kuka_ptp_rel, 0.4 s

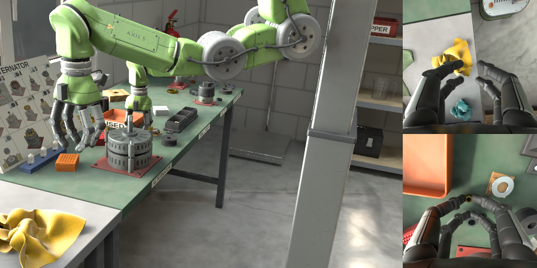R joints 4 19 19 42 151 96 -44, 559 -232 15, 0 0 -100, -98 -19 0, 8, tips 18 -13 146, 18 11 146, -18 6 146, -18 -5 146. L joints 34 -32 92 47 52 -138 9, 393 411 241, 0 0 -100, -99 17 0, 23, tips 18 20 147, 18 -20 147, -18 -19 147, -18 19 147. Torso joints 781. Base. Camera -107 1170 614, 27 -90 -36, -95 -31 8

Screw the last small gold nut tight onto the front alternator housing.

R: PTP_REL {A1 -0.19, A2 -5.42, A3 7.20, A4 5.21, A5 -3.55, A6 8.99, A7 -5.64}
R: GRIP(0.0)
L: PTP_REL {A1 0.03, A2 -0.05, A3 0.02, A4 0.04, A5 0.01, A6 0.00, A7 -0.03}
L: GRIP(23.3)
